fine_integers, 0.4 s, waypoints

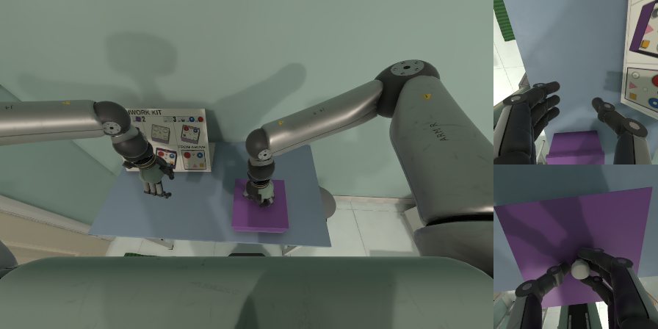R 377 -44 891, 0 -3 -100, -7 -100 3, 25, tips 0 -17 144, 23 12 144, 0 26 147, -23 12 144. L 417 301 937, 0 -1 -100, 98 -21 0, 49, tips 0 34 145, 23 -33 146, 0 -33 147, -23 -33 147. Base. Head 0 56. Camera 126 2 1506, 56 0 -83, 0 -100 0
37746,-4385,89122,31102,-1080,33,2547,0,-1745,14356,2303,1219,14398,0,2572,14673,-2303,1225,14396,41735,30076,93735,24430,19672,-142,4927,0,3444,14483,2303,-3294,14644,0,-3253,14675,-2303,-3296,14662,0,0,0,-1,9767

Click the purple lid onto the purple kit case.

37733,-4401,89904,31088,-1080,31,4053,0,-2744,14481,2303,2619,14642,0,3074,14647,-2303,2617,14641,41729,30070,93726,24435,19676,-133,4989,0,3399,14482,2303,-3327,14648,0,-3245,14670,-2303,-3236,14657,1,8,-2,4,9766
